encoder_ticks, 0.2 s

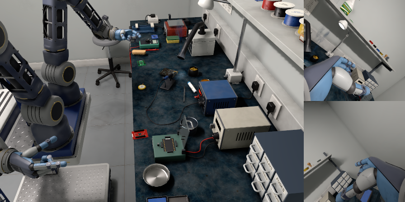R joints 108 13 5 138 89 91 -61, 348 -442 320, 90 44 3, 44 -90 1, 61, tips 13 -11 103, 13 89 104, 5 37 63, -9 34 56. L joints 62 11 13 138 94 86 -52, 553 216 332, 29 -95 8, -95 -29 8, 43, tips 13 -1 105, 13 -77 106, 5 -37 63, -9 -34 56. Torso joints 539. Camera 570 -877 809, 5 78 -62, 100 -8 -3
3274,2190,2109,3623,3060,3087,1359,61,13,-11,103,13,89,104,5,37,63,-9,34,56,2750,2170,2197,3618,3114,3029,1451,43,13,-1,105,13,-77,106,5,-37,63,-9,-34,56,539

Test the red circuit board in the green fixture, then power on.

3274,2190,2109,3623,3060,3087,1359,61,13,-10,103,13,89,104,5,37,63,-9,34,55,2704,2152,2214,3617,3147,2903,1500,30,13,-7,105,13,-71,106,5,-37,62,-9,-34,54,539
